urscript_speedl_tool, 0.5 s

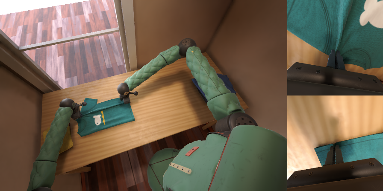R -138 986 471, 0 100 0, 31 0 -95, 4. L -498 986 349, -1 100 1, 32 1 -95, 4. Base. Camera 1001, 0 88 47, 100 0 0

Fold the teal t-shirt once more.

speedl(in_tool([0.001, 0.002, -0.017, -0.03, -0.01, -0.02]), a=5) # right
rq_move(241) # right
speedl(in_tool([-0.002, 0.003, -0.018, -0.05, 0.01, 0.02]), a=5) # left
rq_move(243) # left
set_base([0.000, 0.000, 0.000])
